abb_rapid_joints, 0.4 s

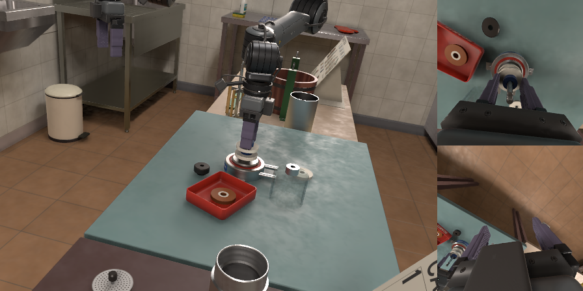R joints -8 8 -14 116 18 -107 27, 370 -211 240, 0 0 -100, -50 -87 0, 94. L joints -10 -4 -8 93 37 -82 71, 355 220 91, 0 0 -100, -98 -18 0, 44. Torso joints 710. Camera 1213 515 492, -83 -36 -43, -45 89 12
T_ROB_R: MoveAbsJ [-7.7,7.5,-13.7,115.8,17.8,-107.3,27.5], vmax, fine, tool0;
T_ROB_R: g_MoveTo 94.0;
T_ROB_L: MoveAbsJ [-9.7,-3.8,-7.5,92.5,37.0,-81.8,70.7], vmax, fine, tool0;
T_ROB_L: g_MoveTo 44.0;
Set_torso [710.4];

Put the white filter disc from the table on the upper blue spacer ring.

T_ROB_L: MoveAbsJ [-9.8,3.5,-14.6,101.3,41.9,-91.4,73.7], vmax, fine, tool0;
